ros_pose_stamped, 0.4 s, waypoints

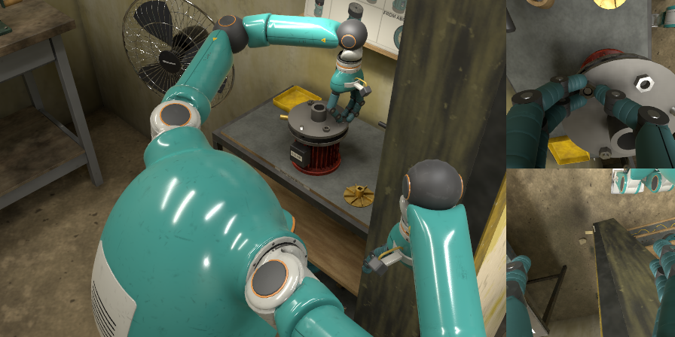R 182 -344 301, 0 0 -100, 0 100 0, 126, tips 0 -75 146, 12 74 147, -12 74 147. L 519 207 177, -1 0 -100, -100 7 1, 6, tips 0 12 145, 12 -12 146, -12 -11 147. Base. Camera -272 -660 1024, 38 64 -66, 85 -53 -3
right_pose: {position: {x: 0.1819, y: -0.3441, z: 0.3010}, orientation: {x: 0.000, y: 1.000, z: 0.000, w: 0.001}}
right_gripper: {position: 0.1261}
right_thumb: {thumb_x: 0.0000, thumb_y: -0.0749, thumb_z: 0.1456}
right_index: {index_x: 0.0115, index_y: 0.0736, index_z: 0.1467}
right_middle: {middle_x: -0.0115, middle_y: 0.0736, middle_z: 0.1467}
left_pose: {position: {x: 0.5185, y: 0.2070, z: 0.1773}, orientation: {x: 0.683, y: -0.730, z: -0.002, w: 0.002}}
left_gripper: {position: 0.0064}
left_thumb: {thumb_x: 0.0000, thumb_y: 0.0119, thumb_z: 0.1453}
left_index: {index_x: 0.0115, index_y: -0.0121, index_z: 0.1463}
left_middle: {middle_x: -0.0115, middle_y: -0.0112, middle_z: 0.1467}
base: {forward: 0.0000, left: 0.0000, turn_left: 0.000}

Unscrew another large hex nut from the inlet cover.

right_pose: {position: {x: 0.1823, y: -0.3444, z: 0.3006}, orientation: {x: -0.001, y: 1.000, z: 0.000, w: 0.000}}
left_pose: {position: {x: 0.5197, y: 0.2041, z: 0.1778}, orientation: {x: 0.940, y: -0.342, z: -0.003, w: 0.001}}
left_gripper: {position: 0.0000}
left_thumb: {thumb_x: 0.0000, thumb_y: -0.0011, thumb_z: 0.1392}
left_index: {index_x: 0.0115, index_y: -0.0034, index_z: 0.1433}
left_middle: {middle_x: -0.0115, middle_y: -0.0005, middle_z: 0.1420}
base: {forward: -0.0001, left: 0.0009, turn_left: 0.000}
